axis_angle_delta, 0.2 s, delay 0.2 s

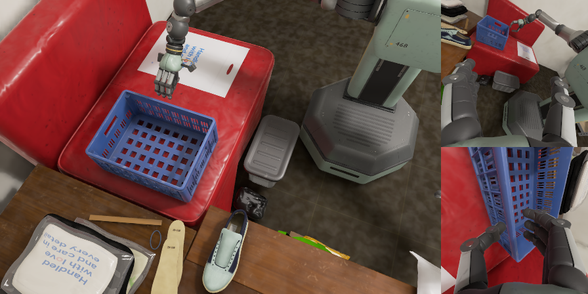R 452 -768 630, 63 -1 -78, 78 -1 63, 32, tips 0 -25 144, 23 23 146, 0 25 147, -23 23 146. L 504 137 796, -14 -95 -27, -93 3 38, 126, tips 0 76 145, 23 -74 147, 0 -74 147, -23 -74 147. Camera 1028 -255 1596, -40 -22 -89, -39 92 -5

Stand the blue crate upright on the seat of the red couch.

right position: 0.6 0.6 0.0; rotation: -0.02 0.96 -0.28 1.0; gripper: 4.2; thumb: 0.0 -0.6 0.0; index: 0.0 0.6 0.0; middle: 0.0 0.4 -0.1; ring: 0.0 0.6 0.0
left position: 0.0 0.0 0.0; rotation: -0.64 -0.77 0.03 0.1
